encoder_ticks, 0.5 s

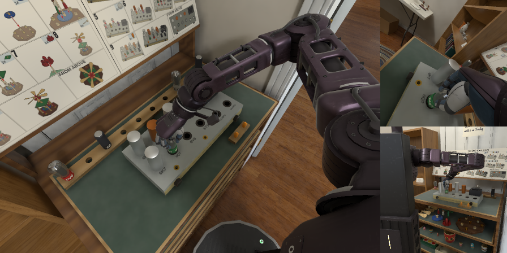R joints 65 84 -84 123 82 -39 -9, 392 -266 113, 0 1 -100, 68 73 0, 19, tips 11 21 104, 16 51 106, 1 54 105, -9 36 47, -18 35 43. Torso joints 699. Base. Camera 255 -15 614, 17 -54 -83, -96 -29 -1
2784,3002,1091,3448,2983,1599,1942,19,11,21,104,16,51,106,1,54,105,-9,36,47,-18,35,43,699,0,0,2048

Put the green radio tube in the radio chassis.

2765,2993,1080,3435,2963,1623,1943,4,13,53,90,16,33,98,4,37,97,-9,36,46,-17,35,43,699,0,0,2048
